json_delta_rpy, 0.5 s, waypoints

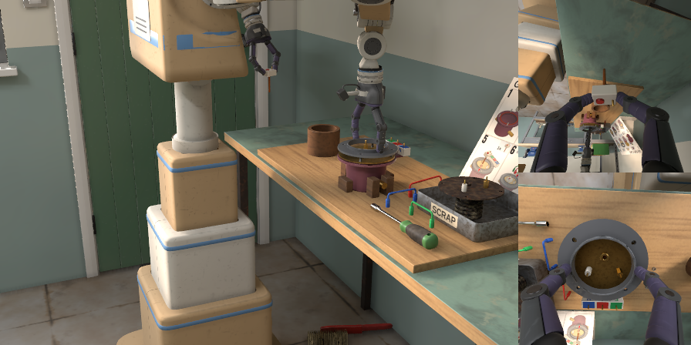R 352 -312 137, 0 0 -100, 0 100 0, 96, tips 0 -59 146, 0 53 147. L 332 269 218, 13 -46 -88, 97 26 0, 31, tips 0 24 146, 0 -23 146. Base. Camera -440 -1599 591, 34 88 -34, 93 -37 -1

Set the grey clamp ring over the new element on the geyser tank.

{"right": {"position": {"x": 0.5, "y": 1.5, "z": -3.2}, "rotation": {"roll": -0.4, "pitch": -0.4, "yaw": 0.0}, "grip": 0.64, "thumb": {"thumb_x": 0.0, "thumb_y": 19.6, "thumb_z": 0.4}, "index": {"index_x": 0.0, "index_y": -28.4, "index_z": -2.0}}, "left": {"position": {"x": -0.1, "y": 0.0, "z": 0.2}, "grip": 0.12, "thumb": {"thumb_x": 0.0, "thumb_y": -11.8, "thumb_z": -3.8}, "index": {"index_x": 0.0, "index_y": 16.0, "index_z": -5.5}}, "base": {"forward": 0.0, "left": 0.1, "turn_left": 0.0}}
